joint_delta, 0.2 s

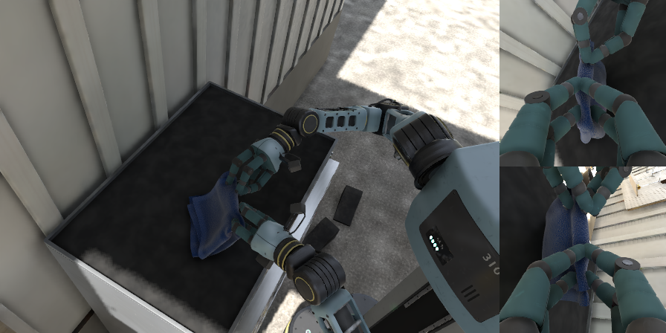R joints -42 44 42 136 91 -39 -14, 442 -310 113, 83 48 -30, 40 -12 91, 0, tips 19 -3 131, 19 6 133, -19 6 131, -19 -13 130. L joints 44 2 -57 100 -141 51 -136, 454 -227 121, 34 -87 -37, -71 2 -70, 0, tips 19 2 131, 19 -6 133, -19 -4 130, -19 15 130. Torso joints 733. Camera 618 143 793, -25 -57 -78, -95 28 10

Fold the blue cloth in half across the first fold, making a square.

R588600470444492524567500t500529479i500455459m500460465r500539472 L581439558397555549541500t500469477i500545460m500538467r500460471
